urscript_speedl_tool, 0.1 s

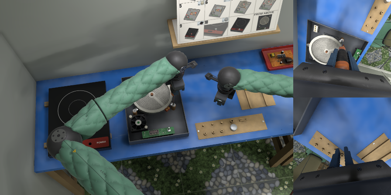R 277 1297 648, 0 100 0, 45 0 89, 14. L 66 1208 667, 0 100 0, 25 0 -97, 29. Base. Camera 1415, -4 89 46, 100 5 0

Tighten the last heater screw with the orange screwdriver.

speedl(in_tool([0.000, 0.000, 0.000, 0.00, 0.00, 0.00]), a=5) # right
rq_move(223) # right
speedl(in_tool([0.000, 0.000, 0.000, -0.02, -0.02, -2.13]), a=5) # left
rq_move(255) # left
set_base([0.000, 0.000, 0.00])
